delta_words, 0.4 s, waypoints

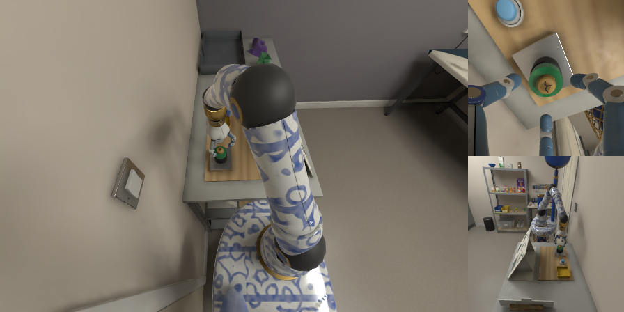R -64 618 449, 0 100 0, 59 0 -80, 74, tips 0 -45 147, 39 23 147, -39 22 147. Base. Head 0 57. Camera 753, 0 84 54, 100 0 0

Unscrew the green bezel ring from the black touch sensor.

R right 1 down 47 away 1 cw 2i500500500m500500500 B500500500 E500500
